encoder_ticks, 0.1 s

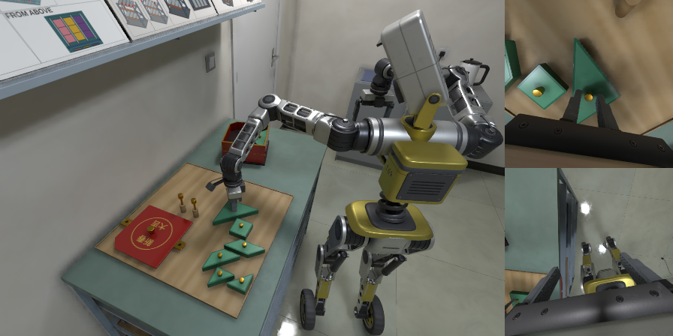R joints 110 5 -77 106 -67 98 -75, 274 52 1153, 0 0 -100, 0 -100 0, 110. L joints 93 49 108 107 95 70 -50, -11 585 904, 0 0 -100, 96 29 0, 27. Torso joints 456. Base. Camera -727 479 1664, 78 4 -62, 6 -100 2
3297,2102,1170,3250,1287,3161,1192,110,3101,2608,3279,3267,3124,2848,1476,27,456,0,0,2048

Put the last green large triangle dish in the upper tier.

3297,2102,1170,3250,1287,3161,1192,110,3096,2614,3300,3261,3131,2830,1474,27,456,0,0,2048
